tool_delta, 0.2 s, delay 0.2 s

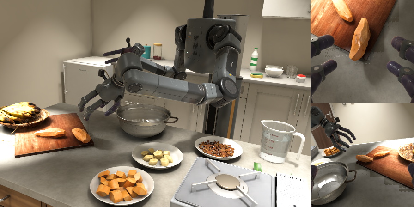R -186 198 1459, -31 7 -95, -94 15 32, 151, tips 22 -87 176, 22 87 176, -22 87 176, -22 -87 176. L -224 353 986, -54 76 35, 61 8 79, 85, tips 22 53 176, 22 -52 176, -22 -52 176, -22 52 176. Camera 516, 2 30 95, 100 -5 0

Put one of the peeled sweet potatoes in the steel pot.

R500500500500500500500 L526491563488493504501t500501500i500500500m500500500r500500500
